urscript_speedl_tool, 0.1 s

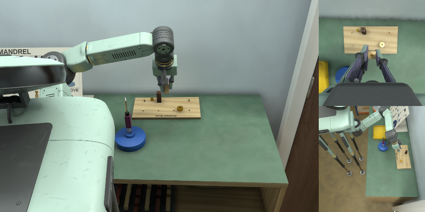R -1 667 1008, 2 92 38, 100 0 -5, 18. Base. Camera 830, -2 61 80, 100 4 0

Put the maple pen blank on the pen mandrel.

speedl(in_tool([-0.105, -0.149, -0.145, 0.00, 0.00, 0.00]), a=5)
rq_move(255)
set_base([0.000, 0.000, 0.00])
